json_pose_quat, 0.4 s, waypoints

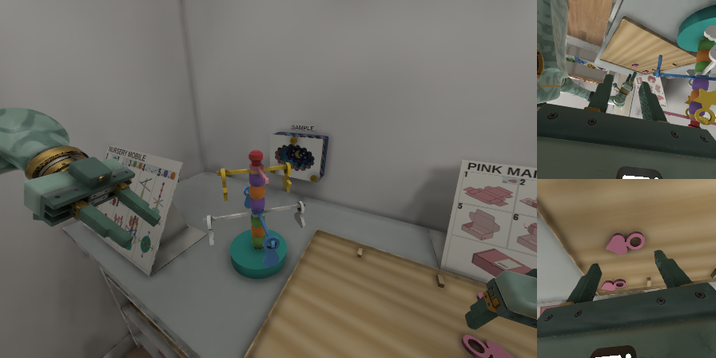R 588 -191 77, 26 2 -97, -8 100 0, 82. L 337 339 239, 22 -77 -59, 96 28 -1, 40. Base. Head 31 23. Camera 236 48 418, 79 47 -39, 51 -86 0
{"right": {"position": [0.588, -0.191, 0.077], "rotation": [0.132, -0.041, 0.990, 0.004], "gripper": 0.082}, "left": {"position": [0.337, 0.339, 0.239], "rotation": [0.357, 0.533, 0.716, -0.275], "gripper": 0.040}, "base": [0.000, 0.000, 0.000], "head": [0.540, 0.401]}

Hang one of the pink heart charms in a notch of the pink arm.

{"right": {"position": [0.595, -0.190, 0.019], "rotation": [0.131, -0.041, 0.990, 0.004]}, "left": {"position": [0.337, 0.340, 0.239]}}
